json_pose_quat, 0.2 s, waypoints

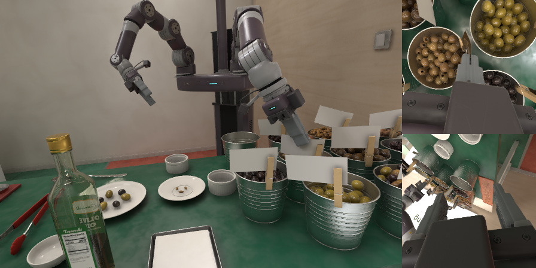R 456 -45 271, -3 73 -68, -61 -55 -57, 72. L 513 568 193, -15 46 -87, 99 1 -17, 1. Camera 1052 690 376, -75 -60 -29, -61 79 -7
{"right": {"position": [0.456, -0.045, 0.271], "rotation": [0.374, -0.870, 0.290, 0.139], "gripper": 0.072}, "left": {"position": [0.513, 0.568, 0.193], "rotation": [0.227, -0.696, -0.673, -0.109], "gripper": 0.001}}

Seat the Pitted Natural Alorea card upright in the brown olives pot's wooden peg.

{"right": {"position": [0.456, -0.046, 0.271]}, "left": {"position": [0.513, 0.568, 0.194], "rotation": [0.230, -0.695, -0.673, -0.111], "gripper": 0.000}}
